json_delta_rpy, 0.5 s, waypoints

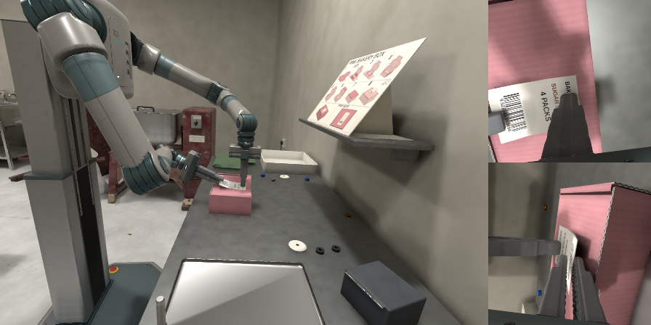R 483 -1 100, 91 -13 -38, -38 5 -92, 8. L 580 -12 93, 0 0 -100, 99 -14 0, 0. Base. Camera 452 -927 461, 13 95 -28, 99 -12 6

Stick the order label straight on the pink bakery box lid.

{"right": {"position": {"x": -52.4, "y": 11.1, "z": -3.1}, "rotation": {"roll": 0.6, "pitch": 2.6, "yaw": 0.0}, "grip": 0.07}, "left": {"position": {"x": -0.3, "y": 0.7, "z": -2.6}, "rotation": {"roll": 0.0, "pitch": 0.1, "yaw": 0.0}}, "base": {"forward": 0.1, "left": 0.0, "turn_left": 0.0}}
